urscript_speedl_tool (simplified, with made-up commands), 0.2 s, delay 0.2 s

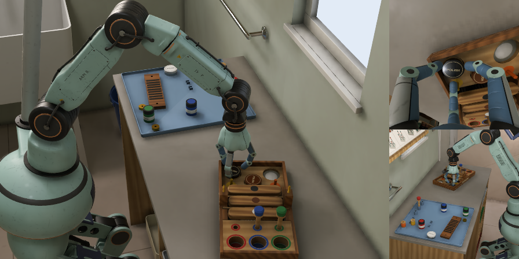R 115 1144 1293, 0 100 -1, 66 -1 -75, 49, tips 0 -34 146, 27 16 146, -29 15 146. Base. Camera 1189, 0 61 79, 100 0 0

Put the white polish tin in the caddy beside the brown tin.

speedl(in_tool([0.085, -0.194, -0.061, 0.02, 0.04, -0.16]), a=5)
rq_move(161)
set_thumb([0.000, -0.005, 0.000])
set_index([0.000, 0.000, 0.000])
set_middle([0.000, 0.000, 0.000])
set_base([0.000, 0.000, 0.00])
